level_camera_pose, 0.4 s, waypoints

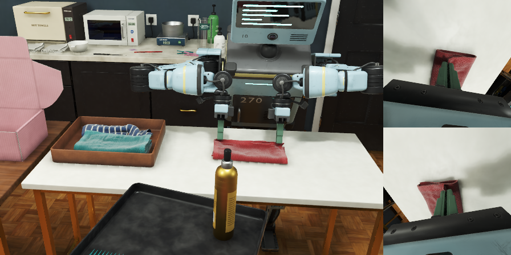R 111 629 1257, -3 95 -31, 11 32 94, 3. L 325 628 1229, -3 95 -31, -10 -31 -95, 3. Base. Camera 1477, 0 43 90, 100 -1 0
R528657564497595469511532594003 L581657557497595469490469405003 B500500500

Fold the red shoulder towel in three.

R528660566497595470511530595003 L581660559497596471490471405003
